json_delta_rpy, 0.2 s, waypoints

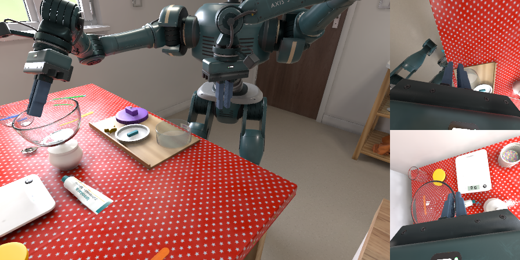R 633 -324 987, 57 -10 -82, -41 -89 -18, 6. L 381 32 936, 0 0 -100, 58 -81 0, 11. Base. Camera 983 105 1196, -84 -21 -50, -25 97 0

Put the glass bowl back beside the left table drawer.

{"right": {"position": {"x": 11.8, "y": -21.3, "z": 3.0}, "rotation": {"roll": 0.0, "pitch": 0.0, "yaw": -4.0}, "grip": 0.05}, "left": {"position": {"x": 1.1, "y": 15.8, "z": -1.0}, "rotation": {"roll": 0.0, "pitch": 0.0, "yaw": 1.5}}}
